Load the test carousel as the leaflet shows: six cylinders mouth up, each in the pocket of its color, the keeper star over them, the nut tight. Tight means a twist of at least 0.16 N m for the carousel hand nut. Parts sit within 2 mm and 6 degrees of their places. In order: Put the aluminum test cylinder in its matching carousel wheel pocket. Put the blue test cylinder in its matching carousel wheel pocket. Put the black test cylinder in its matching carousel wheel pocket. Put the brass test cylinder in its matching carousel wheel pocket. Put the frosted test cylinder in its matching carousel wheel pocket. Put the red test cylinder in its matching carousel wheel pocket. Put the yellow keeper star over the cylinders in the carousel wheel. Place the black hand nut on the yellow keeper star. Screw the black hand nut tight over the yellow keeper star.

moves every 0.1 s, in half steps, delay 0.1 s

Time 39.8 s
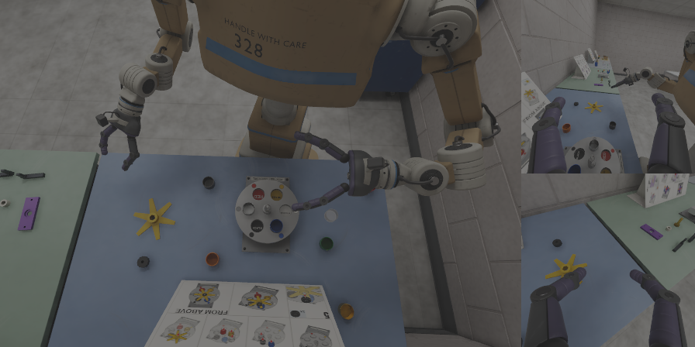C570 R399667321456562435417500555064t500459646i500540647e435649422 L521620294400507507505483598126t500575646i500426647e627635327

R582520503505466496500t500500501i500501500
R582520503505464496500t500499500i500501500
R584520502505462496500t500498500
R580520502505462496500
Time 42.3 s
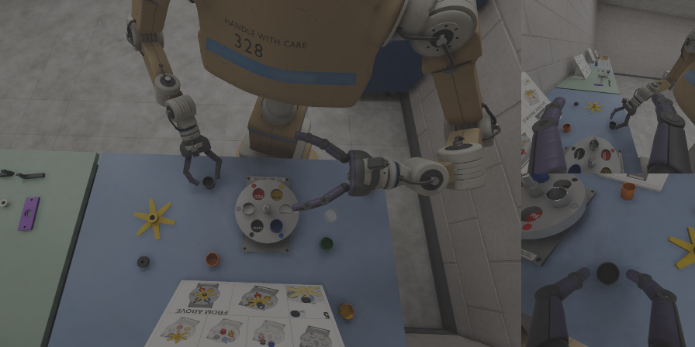C570 R457698317522573435405500468053t500465646i500535647e414644415 L521620294400507507505483598126t500575646i500426647e627635327

R502506499t500505500i500495500
Rt500505500i500495500
Rt500505500i500495500
R499498502t500505500i500495500
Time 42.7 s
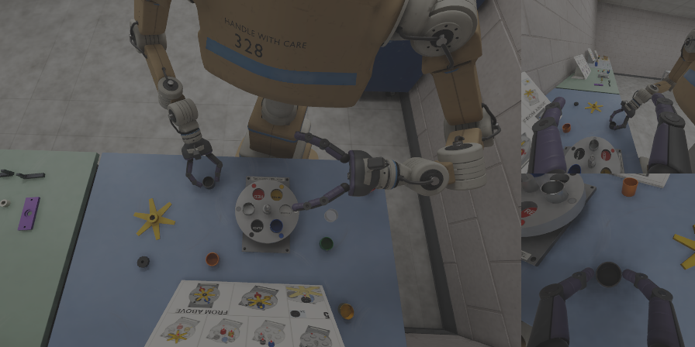C570 R457701316522573435405500468041t500472646i500529647e415645414 L521620294400507507505483598126t500575646i500426647e627635327

Rt500505500i500495500
Rt500503499i500494499
Rt500508497i500487496
R501498502t500513495i500480493
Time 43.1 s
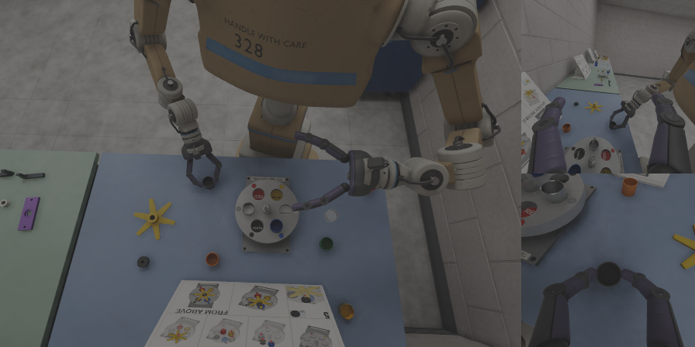C570 R457701316522573435405500468036t500475647i500527647e415644414 L521620294400507507505483598126t500575646i500426647e627635327

R501496502i500480493
R501484502t500514496i500479493
R501468502t500513496
R502450499500498500500
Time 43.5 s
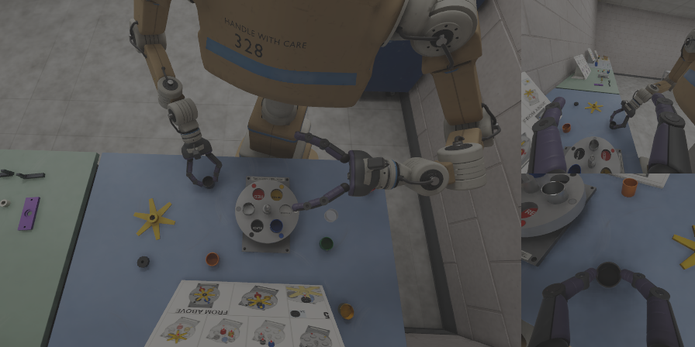C570 R457699316522573435405500468033t500476646i500525646e415644414 L521620294400507507505483598126t500575646i500426647e627635327

R507438494499494498500
R525436478497486497500e467494445
R545440460495478497500e475500416
R557458446495472497500
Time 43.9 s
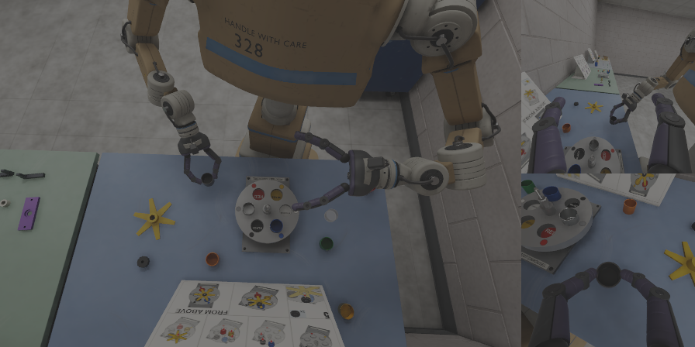C570 R460687314526572436407500463033t500476646i500525646e410643409 L521620294400507507505483598126t500575646i500426647e627635327

R567472437495470497500
R571484437497470497500
R571488437497472497500
R569488436497474497500
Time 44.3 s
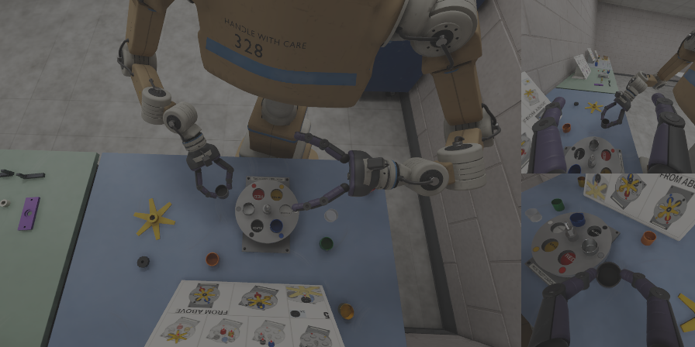C570 R474681301540569440417500445033t500476646i500525646e412645388 L521620294400507507505483598126t500575646i500426647e627635327

R567488437495474497500
R569494436494476495500
R566504441497480497500
R553516453498488499500
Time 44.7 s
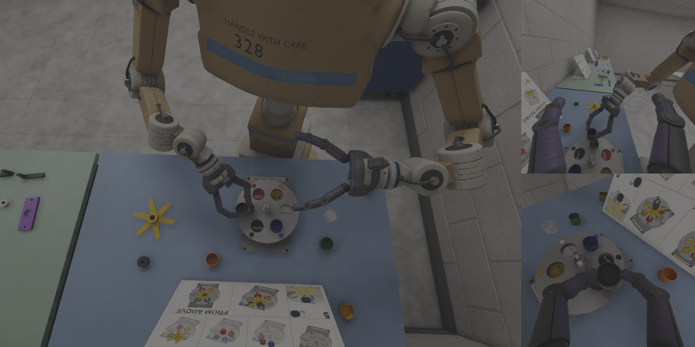C570 R490680287552567446428500430033t500476646i500525646e421645369 L522620294400507507505483598126t500575646i500426647e627635327

R537528468498494499500
R515530487
R501524498500500500500
R499514502500500500500
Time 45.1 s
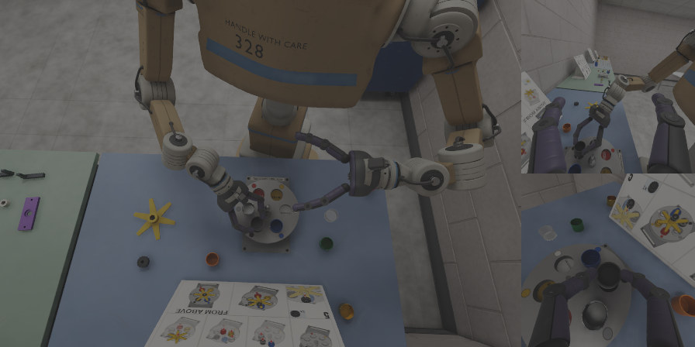C570 R498686279556566449433500426033t500476646i500525646e429645362 L522620294400507507505483598126t500575646i500426647e627635327

R499504502
hold
hold
hold
hold
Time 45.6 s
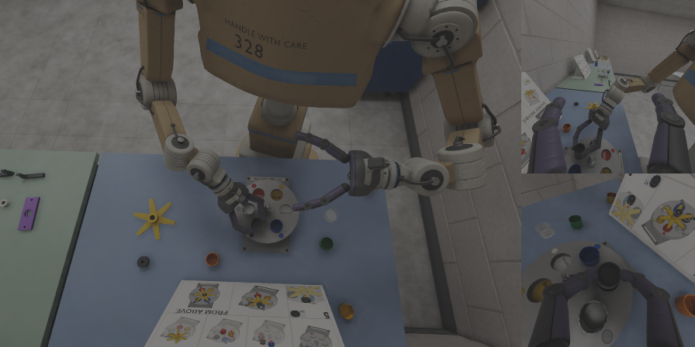C570 R498687279556566449433500426033t500476646i500525646e429645362 L522620294400507507505483598126t500575646i500426647e627635327

R497496503
hold
hold
R499498502
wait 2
R499502502
R499506502
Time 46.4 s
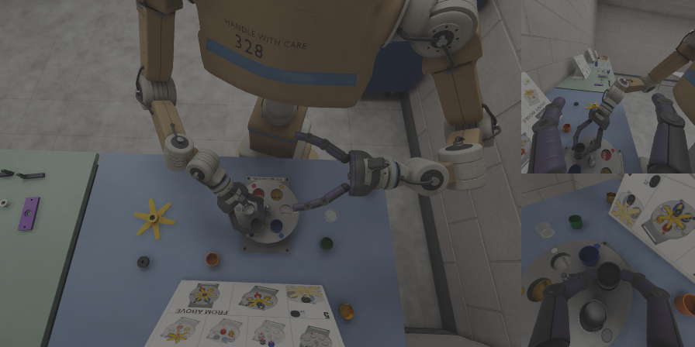C570 R498687279556566449433500426033t500476646i500525646e429645362 L522620294400507507505483598126t500575646i500426647e627635327

R499506502
R497506503
R497504505
R497500505502500501500
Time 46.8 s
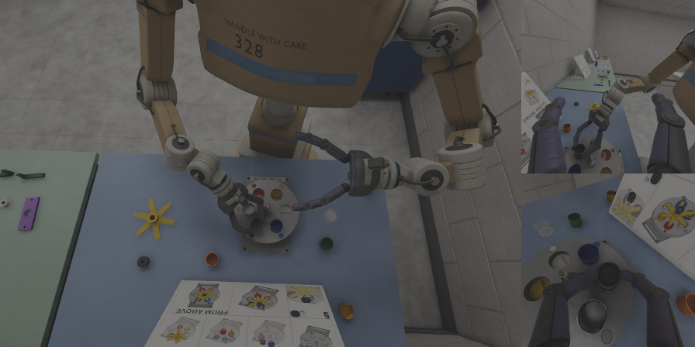C570 R498689279556566449433500426033t500476646i500525646e429645363 L522620294400507507505483598126t500575646i500426647e627635327

R499498502506500507500
R500500500507500510500
R502504499507500508500
R502504499506500505500
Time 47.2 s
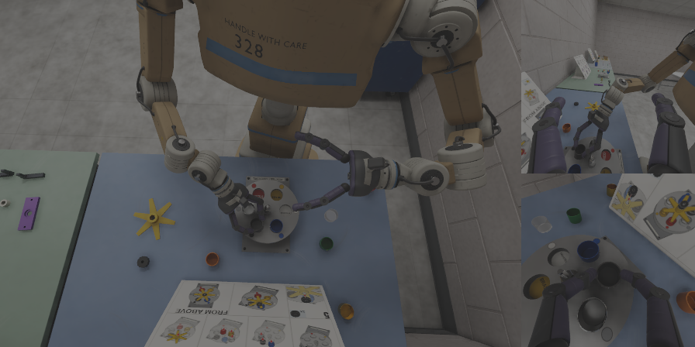C570 R498690279553570452433500426033t500476646i500525646e430644361 L522620294400507507505483598126t500575646i500426647e627635327

R501506502503500503500
R501506502
R499502502501500502500
hold
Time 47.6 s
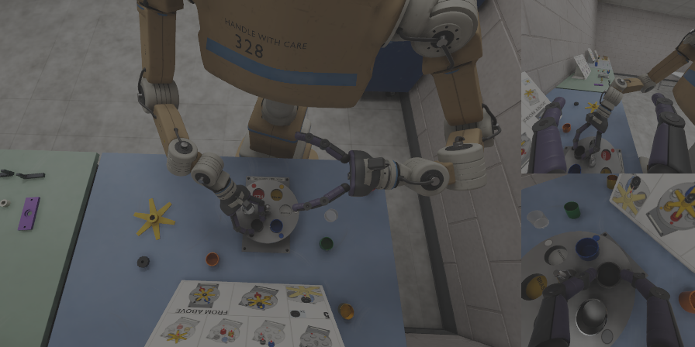C570 R498692279551572454433500426033t500476646i500525646e432644359 L522620294400507507505483598126t500575646i500426647e627635327

hold
R499498502t500510497i500484495 L507508490500494500500t500495500i500506500
Rt500503499i500494499 L518520476499488498500t500488500i500512500
R499496502t500499500i500501500 L529532462500482494500t500488500i500512500
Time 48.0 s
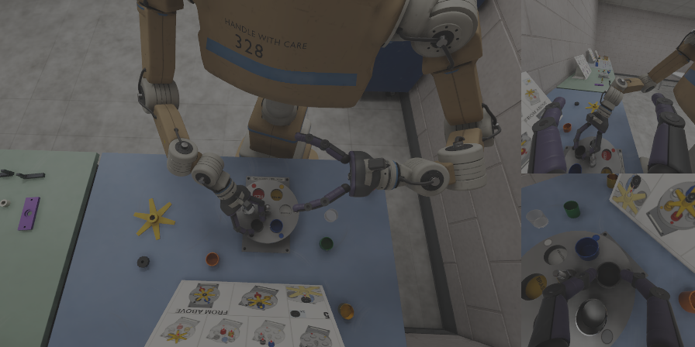C570 R498692279551573454433500426033t500476646i500525646e432644359 L522621293400507505504483598126t500573646i500427647e627635328

R499494502t500497500i500503500 L536540452499476490500t500490500i500511500
R498488501t500495500i500505500 L539544447500472485500t500493500i500511500
R498478501t500482500i500517500 L539544447501470483500t500495500i500511500
R495458504t500484500i500515500e490488486 L539544443501470481500t500495500i500511500
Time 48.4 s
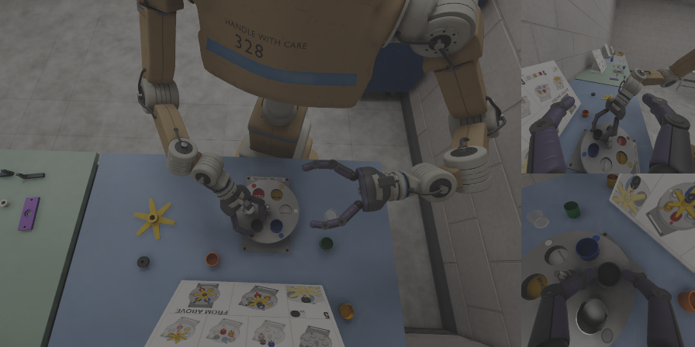C570 R498691279551573454433499426040t500472646i500529647e432644358 L530630282402514489486483598100t500559646i500443647e631633333

R488440508500502500500t500489500i500510500e482486487 L539544443500470479500t500494500i500511500
R461436518497506503500 L541548440502470479500t500493500i500510500
R433440528492508507500 L543548440504470478500t500492500i500504500
R415454537486510510500 L543548440506470479500t500492500i500504500
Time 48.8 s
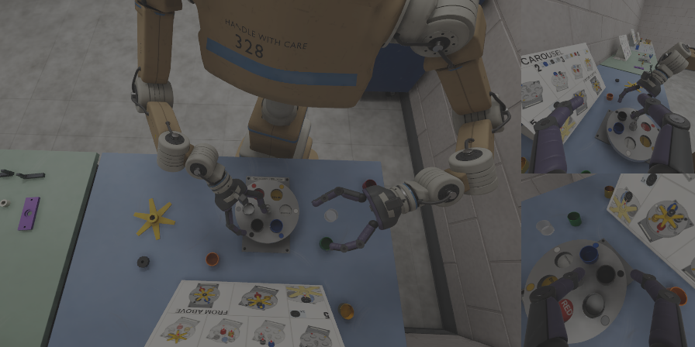C570 R494680280549573452431498427069t500457646i500542647e427642358 L539641268409528468463486592079t500552646i500456647e633632335

R404468541484514511500 L544550437506472479500t500492500
R404478541485518513500 L544550437506472477500t500501500i500507500
R404480541487522512500 L544550435506472477500t500491499i500522496
R402480541488528510500 L545552433508474479500t500498499i500503499
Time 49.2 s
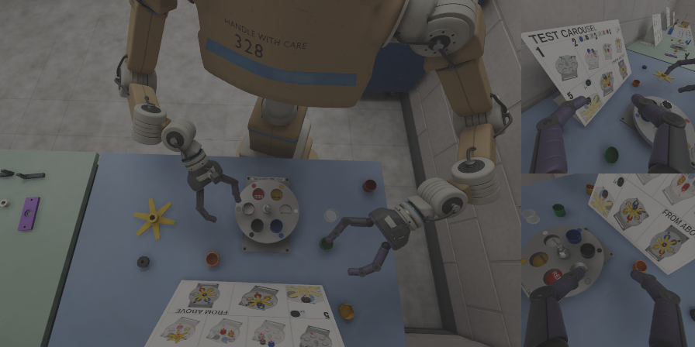C570 R474673288537570440425484436069t500457646i500542647e414642371 L550653254423543452443489581067t500543646i500460647e633632333

R404482541492532507500 L545552433508474479500t500497499i500494500
R411482537495534504500 L542552436508476479500t500501500
R418482534496536499500e470486563 L539556434511478480500
R425486530495538497500e479488563 L532566439511480480500
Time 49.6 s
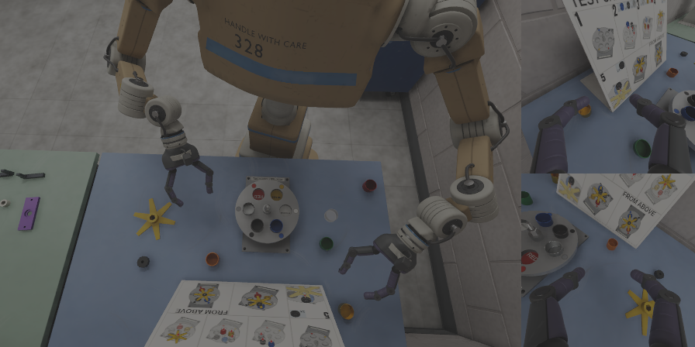C570 R451668296516567428412477458069t500457646i500542647e403639390 L561668236443558442426494568062t500540646i500461646e627632323

R433486528496538495500e490492557 L522572446509484481500
R439486526496536493500e501496552 L509572458508488485500
R441486526496536493500e508502550 L497568470505494490500
R444486523495536491500e517508545 L493552483
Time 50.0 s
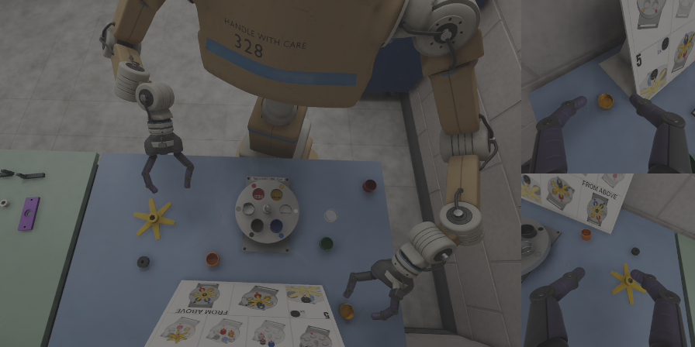C570 R436666302499565424403481484069t500457646i500542647e402638402 L566684225456568442420499559064t500540646i500460646e618635316

R448484521495536489500e530514545 L493534490
R450486521495536489500e548524544 L494516495
R449486519495536491500e576538545 L496506501
R449484519493536492500e611552536
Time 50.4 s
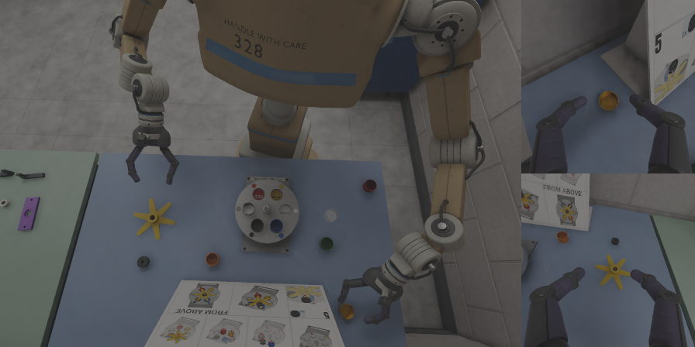C570 R426664306487564424401488508069t500457646i500542647e407640410 L565691223457569442420500560064t500540646i500460646e615636315

R447484520493536490500e650562521
R438484522493536492500e679558491
R430484525494536493500e692544458 L500496500
R435488525497530497500e655522440
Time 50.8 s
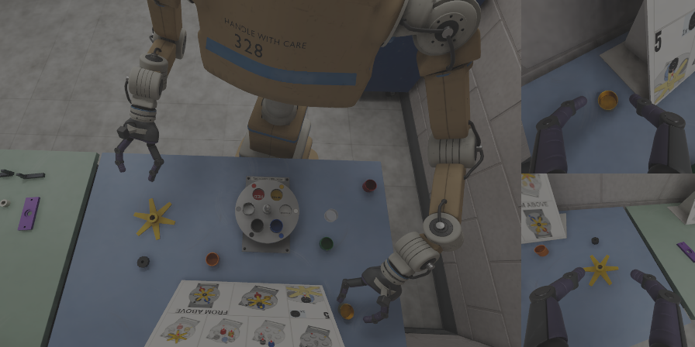C570 R415661310472562427406497533069t500457646i500542647e435651415 L565691223457569442420500559064t500540646i500460646e615636315

R442490523498524499500e611508438
R461494518498514501500e562500457
Re525500478
hold
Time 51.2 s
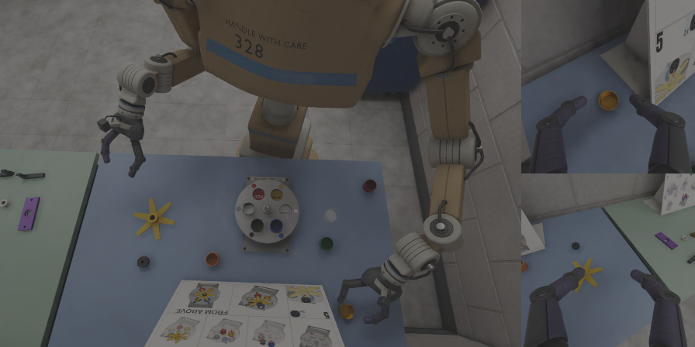C570 R405660313462562431412500548069t500457646i500542647e459654405 L565691223457569442419500559064t500540646i500460646e615636315

R495496504
hold
hold
L499494502
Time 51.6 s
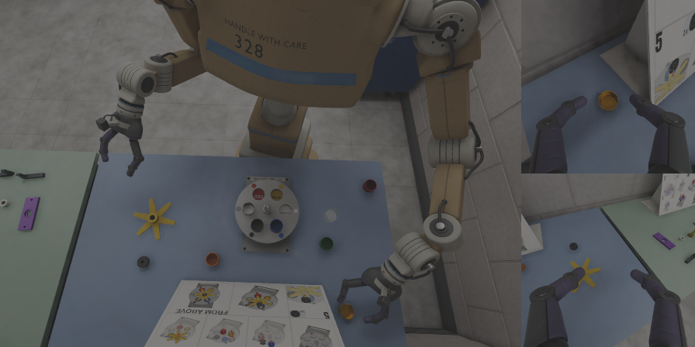C570 R404660314461562431413500549069t500457646i500542647e460654405 L565691223457569442419500559064t500540646i500460646e615636315

hold
L499494504
hold
hold
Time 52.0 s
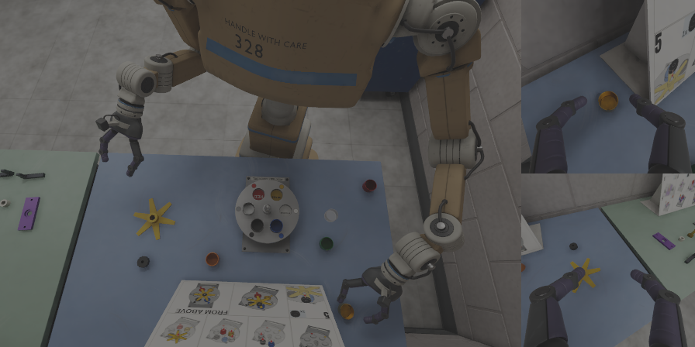C570 R404660314461562431413500549069t500457646i500542647e460654405 L565691223457569442419500559064t500540646i500460646e615636315

hold
L496512499499500498500t500495500i500505500
L493528496
L492534494t500495500i500505500
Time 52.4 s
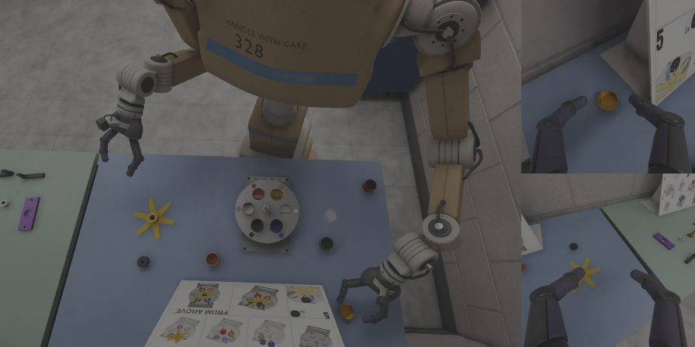C570 R404660314461562431413500549069t500457646i500542647e460654405 L564693222457569442420500559059t500538646i500462646e615636315

L492532494t500495500i500505500
L494522495t500495500i500505500
L496514499t500495500i500505500
L496506501t500495500i500505500
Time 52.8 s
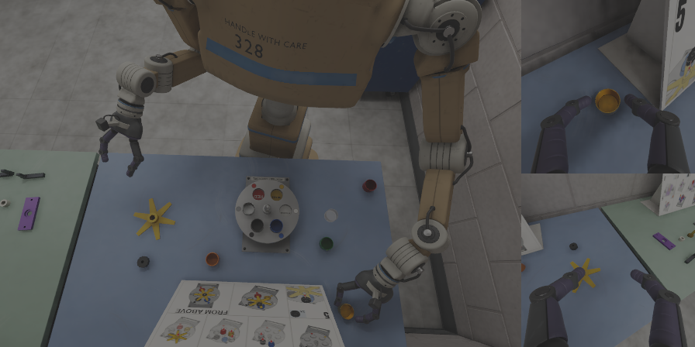C570 R404660314461562431413500549069t500457646i500542647e460654405 L563700221457569442420500559048t500532646i500468646e610637313

Lt500495500i500505500
Lt500495500i500505500
Lt500495500i500505500
Lt500495500i500505500
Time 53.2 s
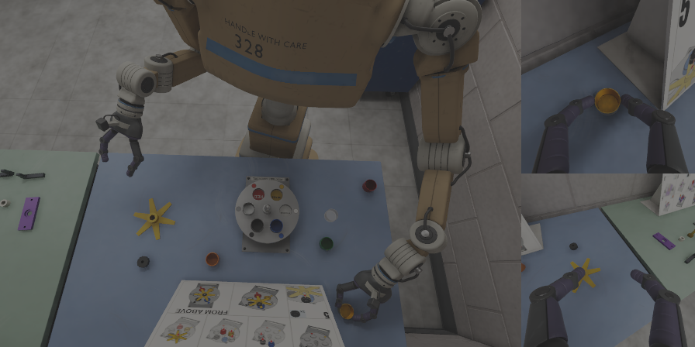C570 R404660314461562431413500549069t500457646i500542647e460654405 L563701221457569442419500559037t500526646i500473647e609638313

Lt500496499i500507499
Lt500492497i500514496
Lt500488495i500520493
L499494502
L499480502t500486496i500520494
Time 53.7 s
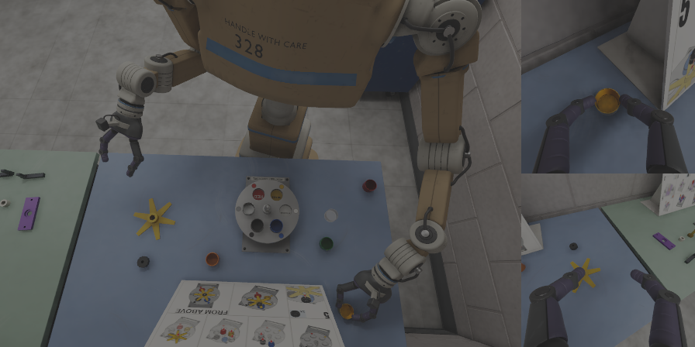C570 R404660314461562431413500549069t500457646i500542647e460654405 L563701221458569442419500559034t500525646i500474646e609638313

L501464502
L499444504
L498428507500498500500
L489416520
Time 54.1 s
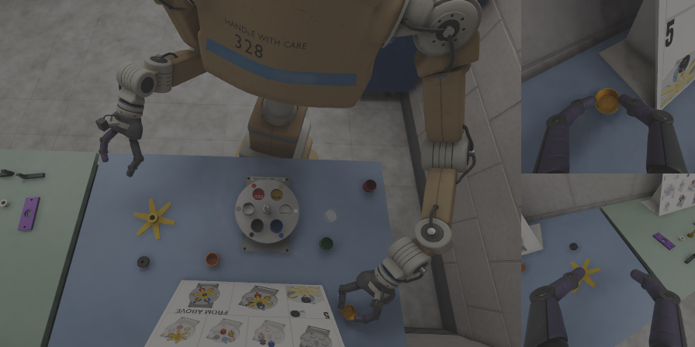C570 R404660314461562431413500549069t500457646i500542647e460654405 L563694221458569442419501559033t500524646i500474646e612637314

L479412535498500501500
L465432558497502503500e525500522
L456456577497504503500
L449476590497508503500
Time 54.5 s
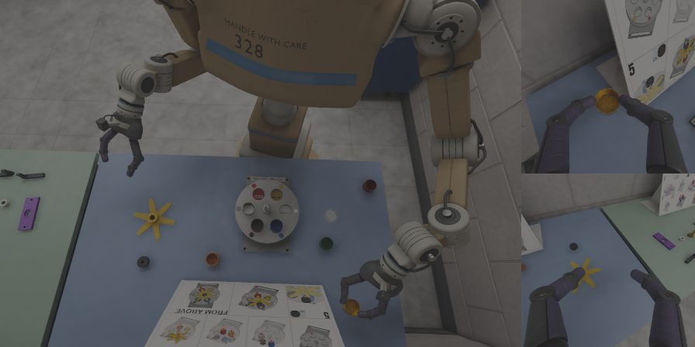C570 R404660314461562431413500549069t500457646i500542647e460654405 L559678228458568440419501559033t500524646i500474646e617636317

L449488590499510502500
L447494590499510502500
L446496593497512503500
L448496592497512503500
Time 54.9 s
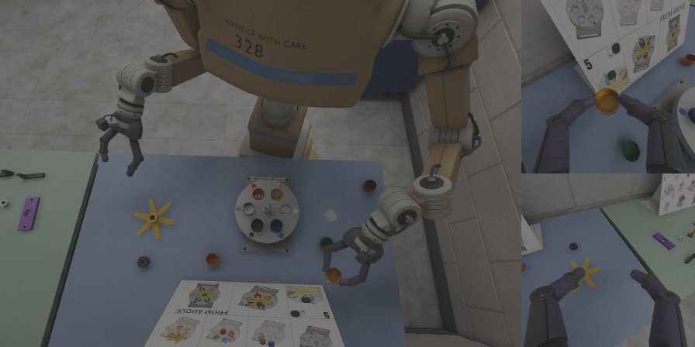C570 R404660314461562431413500549069t500457646i500542647e460654404 L546674250452566442423501564033t500524646i500474646e620641329

L449496590499514502500
L448496592499516502500
L449496590497516503500
L449496590497518503500
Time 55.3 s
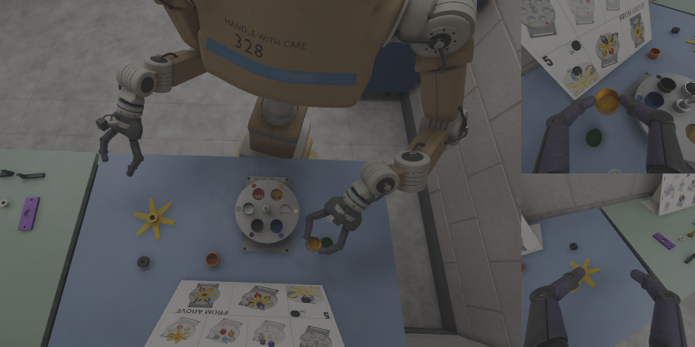C570 R404660314461562431413500549069t500457646i500542647e460654404 L535674269446565446430501572033t500524646i500474646e618645340

L451494589499520502500
L450496592499522502500
L449500590499524504500
L452512585499524504500
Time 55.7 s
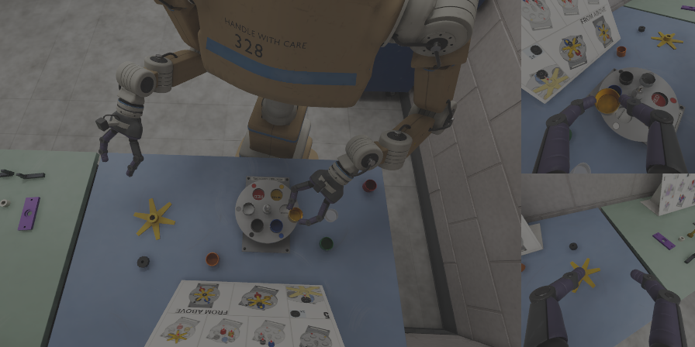C570 R404660314461562431413500549069t500457646i500542647e460654404 L525674286438563453440501580033t500524646i500474646e616647348

L458528577499524502500
L469544557499518502500
L484552532501510502500
L496544514500506500500
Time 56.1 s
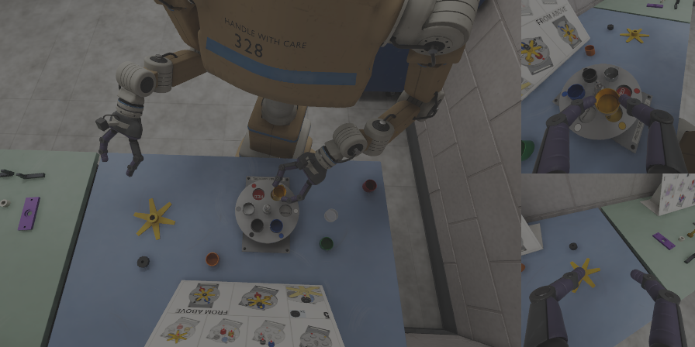C570 R404660314461562431413500549069t500457646i500542647e460654404 L516680302430561463454500589033t500524646i500474646e612649360

L500530506
L501514502
L501504502
hold
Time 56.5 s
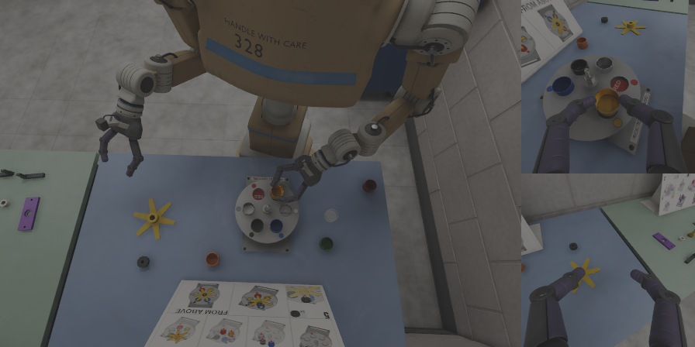C570 R404660314461562431413500549069t500457646i500542647e460654404 L515687304429561465457500590033t500524646i500474646e611649362

hold
hold
L502500499
L502504499
L502506501
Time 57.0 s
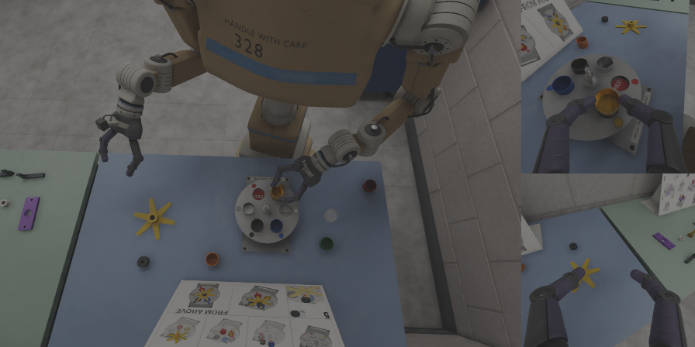C570 R404660314461562431413500549069t500457646i500542647e460654404 L515688304429561465456500590033t500524646i500474646e611649362

L503506503
L503504503
L503502503501500498500
L502502501502500493500
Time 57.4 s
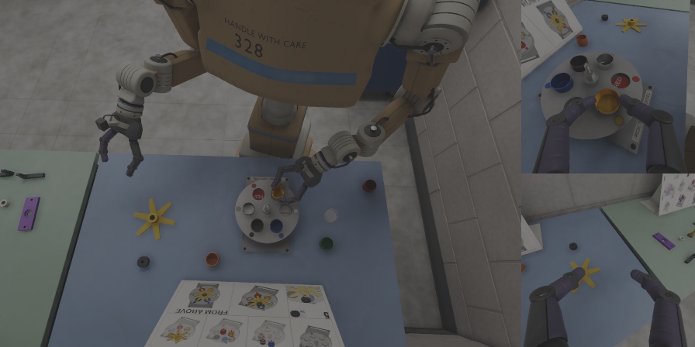C570 R404660314461562431413500549069t500457646i500542647e460654404 L515689304429562465456500590033t500524646i500474646e611649363

L498500501505500490500
L496500501505500490500
L498504501504500491500
L498506501502500493500
